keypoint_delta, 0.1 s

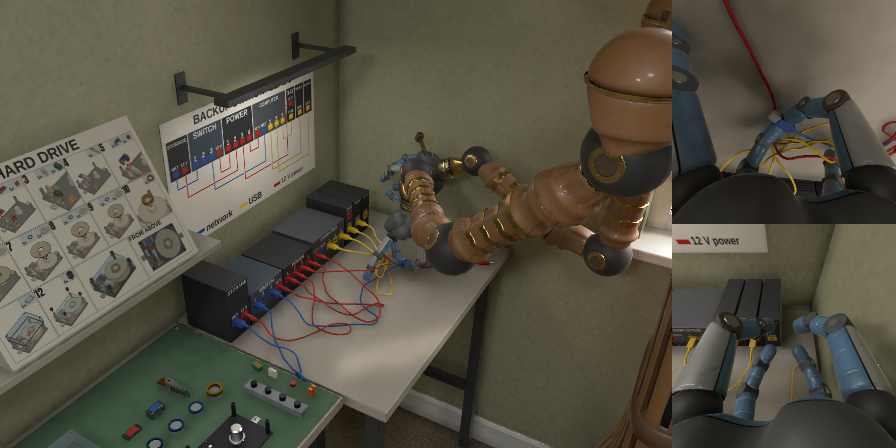R 162 844 1758, -76 45 47, 64 64 44, 43, tips 0 -31 179, 31 0 179, 0 31 179, -31 0 179. L 188 998 1541, -5 100 -3, 50 0 -86, 9, tips 0 14 160, 141 0 162, 0 -15 160, -123 0 174. Base. Camera 1011, 0 49 87, 100 0 0

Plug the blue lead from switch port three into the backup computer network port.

R500500500498496497503502501t500500500i500500500m500500500r499500500 L497476497496499506504500490t500489492i492500506m500517487r503500501 B500500500
